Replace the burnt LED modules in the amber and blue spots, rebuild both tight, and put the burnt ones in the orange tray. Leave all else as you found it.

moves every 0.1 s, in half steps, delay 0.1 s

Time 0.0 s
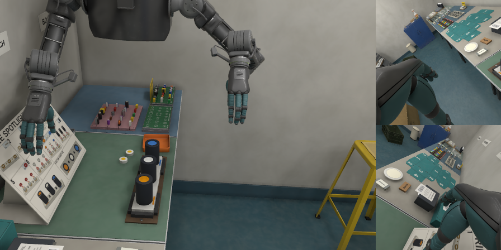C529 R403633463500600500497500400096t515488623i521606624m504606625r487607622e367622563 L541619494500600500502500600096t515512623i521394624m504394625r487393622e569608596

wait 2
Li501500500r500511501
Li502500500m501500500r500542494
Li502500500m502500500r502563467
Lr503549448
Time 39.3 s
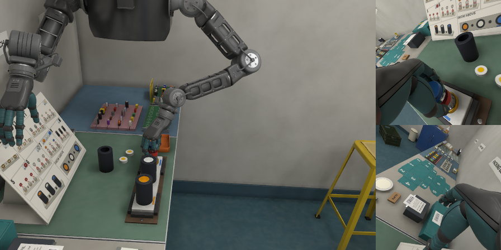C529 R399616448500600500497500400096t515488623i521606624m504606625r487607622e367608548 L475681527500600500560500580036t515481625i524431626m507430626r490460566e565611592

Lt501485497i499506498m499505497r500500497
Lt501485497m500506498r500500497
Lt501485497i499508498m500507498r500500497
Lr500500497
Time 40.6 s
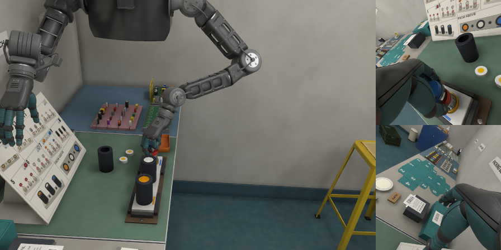C529 R399616448500600500497500400096t515488623i521606624m504606625r487607622e367608548 L475679527500600500560500580034t515479624i524430625m506431625r490458557e566610592

L492448492500498500500r500499499
L475440479500494500500
L455444464500490500500
L438460452500484500500
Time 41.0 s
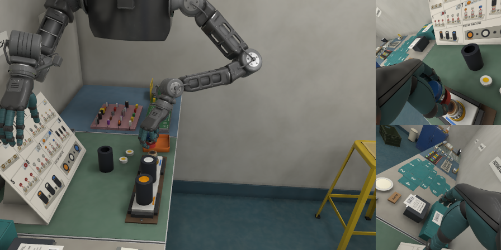C529 R400616449500600500497500400096t515488623i521606624m504606625r487607622e367608548 L470668523500600500556500583034t515479624i524430625m506431625r490457556e563612587

L430478441500482500500
L426496439500482500500
L426508439500482500500e410542452
L432528445500482500500e413534461
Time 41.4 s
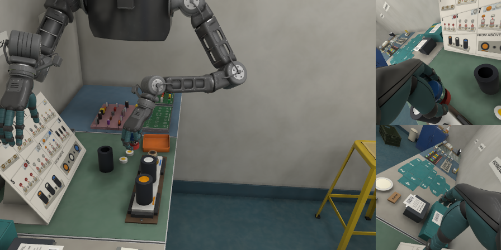C529 R399616448500600500497500400096t515488623i521606624m504606625r487607622e367608548 L455666510500600501545500589034t515479624i524430625m506431625r490457556e545623578

L442546452498484500500
L459562466498490500500
L477572483498494500500
L492576494
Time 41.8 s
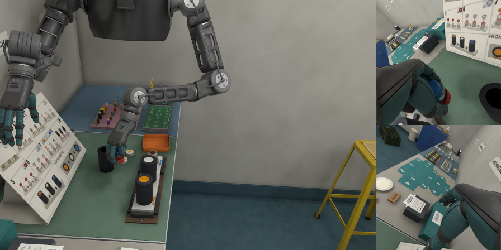C529 R399616448500600500497500400096t515488623i521606624m504606625r487607622e367608548 L446678503500600500537500593034t515479624i524430625m506431625r490457556e532628575

L500576498
L502572500500500500500
L500566502
L500550500
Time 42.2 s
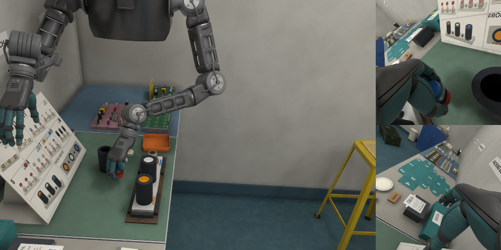C529 R400616448500600500497500400096t515488623i521606624m504606625r487607622e367608548 L445693503500600500537500593034t515479624i524430625m506431625r490457556e528630577

L500534500e494500498
L502520500
L500510498
hold
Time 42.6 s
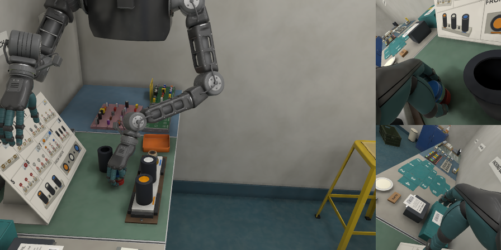C529 R400616448500600500497500400096t515488623i521606624m504606625r487607622e367608548 L446698502500600500537500593034t515480624i524431625m506431625r490457556e527630577

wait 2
Lt501493499i500504499m500503499
Lt500501500i500501500m500501500
Lt500502500i500498500m500498500
Lt500504500i500496500m500496500
Lt500509500i500488500m500487500r500501502
Lt500510500i500487500m500487500r500501505
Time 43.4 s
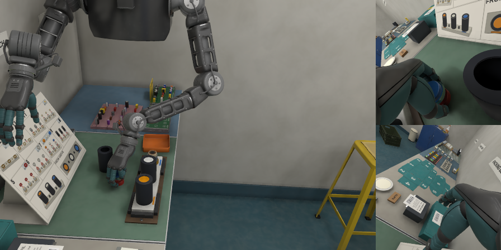C529 R399616448500600500497500400096t515488623i521606624m504606625r487607622e367608548 L445698502500600500537500593041t515483624i524427625m506427625r490457556e527630577

L500494500t500506500i500491500r500501505
L500484500r500501506
L502462500r500501505
L502440500t500493500i500505500m500505500r500501504
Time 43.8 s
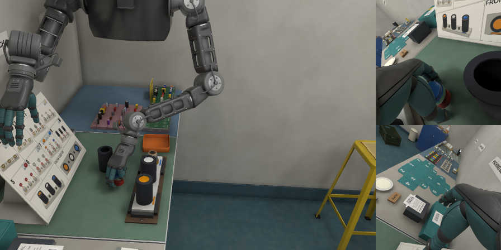C529 R399616448500600500497500400096t515488623i521606624m504606625r487607622e367608548 L445696503500600500537500593060t515491624i524416625m506416625r490459563e528630577

L500422498t500494500
L500412500t500495500i500505500m500505500
L508408506500502500500i500501500m500501500
L519414517500506500500t500493500i500503500m500503500r500500499e538482489
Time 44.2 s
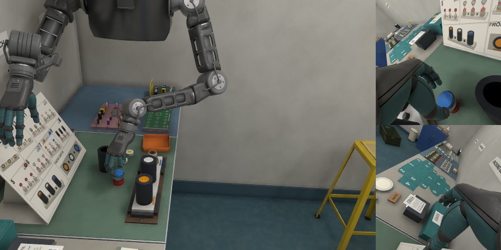C529 R399616448500600500497500400096t515488623i521606624m504606625r487607622e367608548 L446679503500600500537500593049t515485624i524421625m506421625r490460566e533628575

L541428534500510500500t500498500i500501500m500501500r500500501
L560448550502516500500t500493499i500505499m500504499r500500499
L574472563502520500500t500502500i499500500m500500501r500500501
L579490567500520500500i500499500
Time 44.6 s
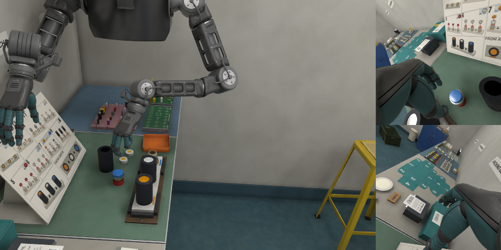C529 R399616448500600500497500400096t515488623i521606624m504606625r487607622e367608548 L453666509500600500543501590042t515481624i524424625m506423625r490460566e543623577

L579508567500520500500m500499501
L574520563502520500500
L554526546502514500500
L535524527500510500500
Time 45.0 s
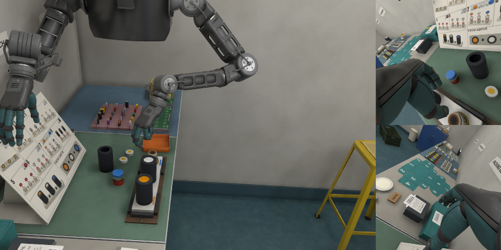C529 R400616449500600500497500400096t515488623i521606624m504606625r487607622e367608548 L471668524500600500557500582045t515483624i524423625m506423626r490460566e566610589

L516516513
L506506504
hold
hold
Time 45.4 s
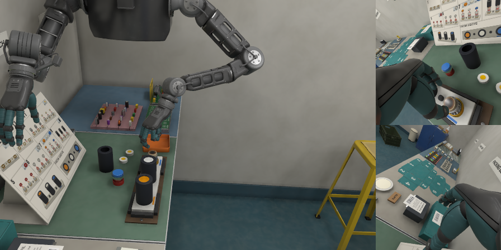C529 R399616448500600500497500400096t515488623i521606624m504606625r487607622e367608548 L474670527500600500560500580046t515483624i524423625m506423626r490460566e568608591

hold
L502504500
L504510500
L504522502
L502532502
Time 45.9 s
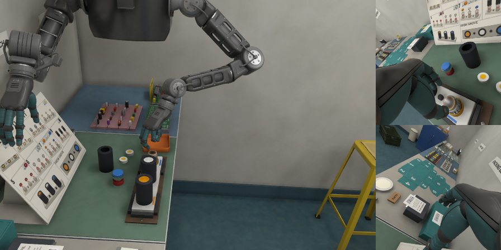C529 R400616448500600500497500400096t515488623i521606624m504606625r487607622e367608548 L475672527500600500560500580046t515483624i524423625m506423626r490460566e568608591

L500540502
L500542500
L500534500
L500522500
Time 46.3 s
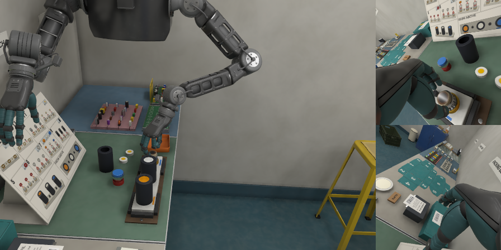C529 R399616448500600500497500400096t515488623i521606624m504606625r487607622e367608548 L475680527500600500560500580046t515483624i524423625m506423626r490460566e566611592

L500512500
L500506500
hold
hold
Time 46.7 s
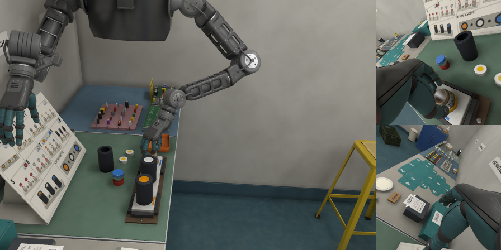C529 R399616448500600500497500400096t515488623i521606624m504606625r487607622e367608548 L475682527500600500560500580046t515483624i524423625m506423626r490460566e565612593

Lt500495500i500504500m500506499
hold
Lt500495500i500504500m500506500
Lt500496500i500504500m500505500
Lt500496500i500504500m500505500
